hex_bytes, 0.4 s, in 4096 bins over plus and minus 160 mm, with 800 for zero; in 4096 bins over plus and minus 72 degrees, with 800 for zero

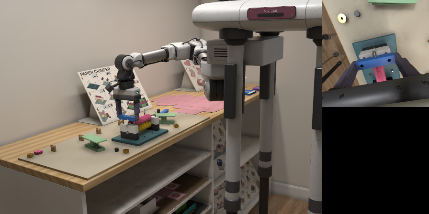R -154 399 1514, 0 100 0, -82 0 57, 83. Base. Camera 1381, -1 23 97, 100 4 0

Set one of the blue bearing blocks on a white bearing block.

8047F88B380080080055B800800800
